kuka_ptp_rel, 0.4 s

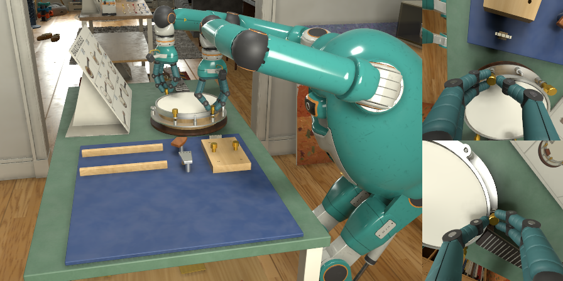R joints 113 65 -65 80 -85 101 -96, 595 -241 89, 0 1 -100, 74 -67 -1, 8, tips 0 -13 145, 12 12 146, -12 12 146. L joints 134 36 -82 91 -72 88 99, 461 -54 88, 0 0 -100, 96 26 0, 8, tips 0 13 145, 12 -11 145, -12 -12 146. Torso joints 361. Base. Camera 601 1279 568, -9 -91 -41, -99 10 0

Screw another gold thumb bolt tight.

R: PTP_REL {A1 2.17, A2 0.57, A3 -2.75, A4 0.03, A5 1.38, A6 -1.12, A7 47.79}
R: GRIP(0.0)
R: SET_thumb({thumb_x 0.0, thumb_y 2.2, thumb_z -1.4})
R: SET_index({index_x 0.0, index_y -2.1, index_z -0.8})
R: SET_middle({middle_x 0.0, middle_y -1.3, middle_z -0.4})
L: PTP_REL {A1 -1.95, A2 -0.57, A3 3.63, A4 -0.08, A5 -2.19, A6 2.91, A7 -46.85}
L: GRIP(0.0)
SET_torso({t1 -2.8})
